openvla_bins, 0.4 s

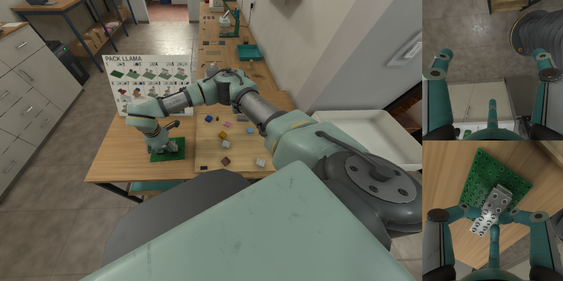R -209 29 629, -2 42 91, 9 90 -42, 28, tips 0 -30 134, 13 12 129, -13 12 129. L -519 180 205, 0 56 83, 89 -38 25, 142, tips 0 82 147, 71 -41 147, -71 -41 147. Base. Head -27 56. Camera 1439, 0 -56 -83

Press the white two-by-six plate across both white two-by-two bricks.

130 129 130 126 130 127 22 128 128 128 128 128 128 128 128 128 128 128 128 128 128 128 255 128 128 128 128 128 128 128 128 128 128 128 128 128 128
